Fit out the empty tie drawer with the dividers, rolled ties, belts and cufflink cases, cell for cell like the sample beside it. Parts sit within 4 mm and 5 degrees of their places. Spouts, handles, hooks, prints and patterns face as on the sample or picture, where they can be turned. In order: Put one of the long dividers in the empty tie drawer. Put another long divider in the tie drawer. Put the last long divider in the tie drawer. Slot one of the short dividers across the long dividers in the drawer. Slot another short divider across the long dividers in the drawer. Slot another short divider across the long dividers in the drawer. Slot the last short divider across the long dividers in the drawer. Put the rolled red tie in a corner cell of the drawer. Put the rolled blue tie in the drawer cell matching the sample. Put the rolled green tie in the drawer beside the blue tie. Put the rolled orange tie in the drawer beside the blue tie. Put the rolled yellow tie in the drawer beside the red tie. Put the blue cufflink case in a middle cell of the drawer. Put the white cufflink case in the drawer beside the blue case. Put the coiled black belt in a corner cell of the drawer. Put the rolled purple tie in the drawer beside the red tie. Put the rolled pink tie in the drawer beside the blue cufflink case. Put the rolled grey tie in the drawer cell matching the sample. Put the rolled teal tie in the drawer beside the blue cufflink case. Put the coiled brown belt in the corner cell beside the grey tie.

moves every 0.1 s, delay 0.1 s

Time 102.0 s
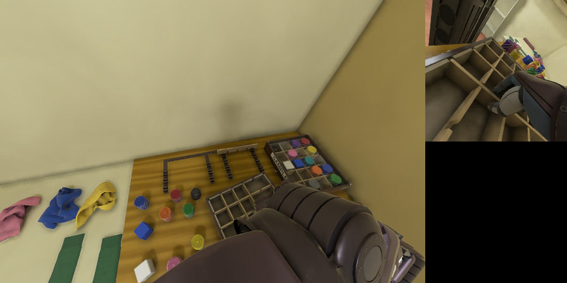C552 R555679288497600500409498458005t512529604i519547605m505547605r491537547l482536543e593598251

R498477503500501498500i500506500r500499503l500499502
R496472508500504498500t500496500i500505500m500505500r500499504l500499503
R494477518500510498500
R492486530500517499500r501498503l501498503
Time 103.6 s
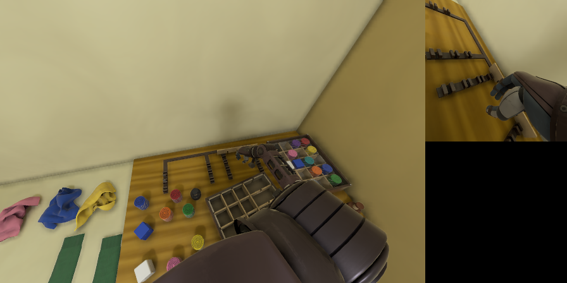C552 R539669358500600500438500579019t512523604i520555605m505555605r492533555l482533550e573614275

R486502554501530500500
R488502545500525499500
R491502532500519499500
R494501521501513499500
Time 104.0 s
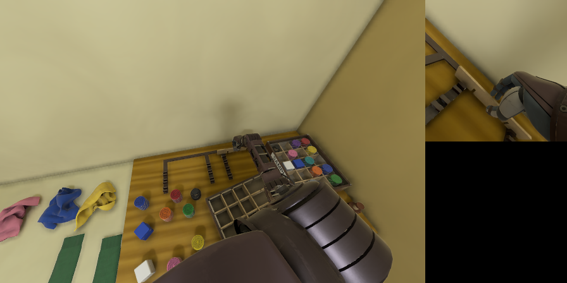C552 R534669378499600499473500596019t512523604i520555605m505555605r492533555l482533550e555617289

R497501510
hold
R500501500500500499500
hold
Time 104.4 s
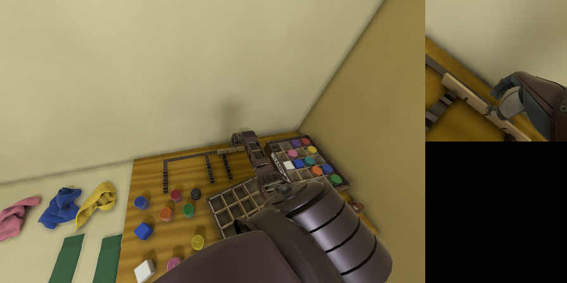C552 R534669382500600500481500598019t512523604i520555605m505555605r492533555l482533550e549616294

hold
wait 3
R500500498
hold
hold
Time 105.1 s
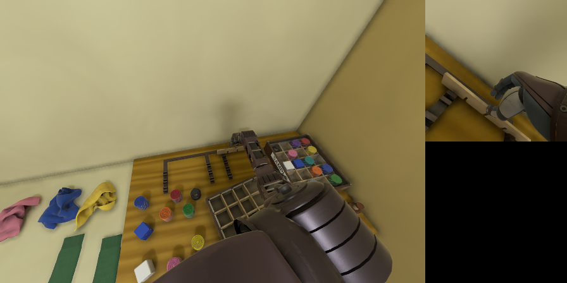C552 R534669382500600500481500598019t512523604i520555605m505555605r492533555l482533550e549616294

hold
R500507499
R500513499
R500519499
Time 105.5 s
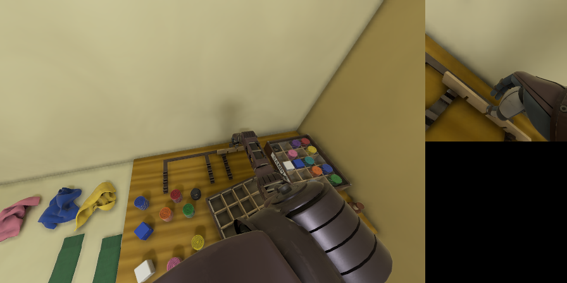C552 R534670381500600500481500598019t512523604i520555605m505555605r492533555l482533550e549616293

R500521499t500504500i500496500m500496500
R500519499500501500500
R500515499t500504500i500496500m500496500
Rt500504500i500496500m500496500
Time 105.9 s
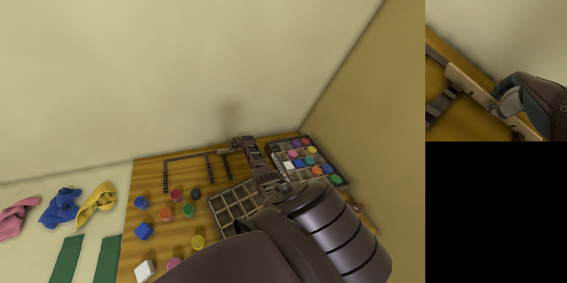C552 R534677381500600500481500598013t512526604i520551605m505552605r492533555l482533550e547616295

Rt500504500i500496500m500496500
R499501499t500504500i500495500m500495500
Rt500504500i500495500m500495500
Rt500501500i500495500m500495500
